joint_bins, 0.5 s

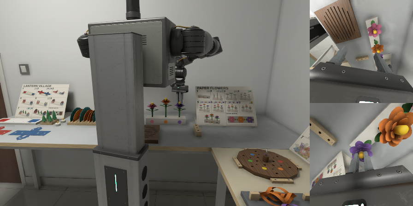R joints 91 15 -111 93 -69 0 3, 519 -127 168, 0 0 -100, 26 97 0, 15. L joints 111 17 -108 123 -58 11 -88, 405 62 313, -5 -19 -98, 97 -26 0, 80. Torso joints 855. Base. Camera -741 -369 474, 92 32 -24, 32 -95 -1

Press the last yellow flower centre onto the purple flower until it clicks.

125 128 127 126 130 126 127 65 128 128 128 128 128 128 128 185 128 128 128 128
